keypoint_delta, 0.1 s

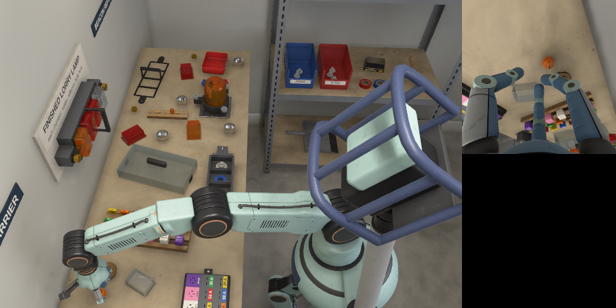R -390 1214 526, -2 100 3, -36 -4 93, 24, tips 0 -37 147, 10 6 147, -10 6 146. Base. Camera 1323, 0 76 65, 100 0 0

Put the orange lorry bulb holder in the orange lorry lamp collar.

R495506508490500492513500507t500500500i500500500m499500501 B500500500
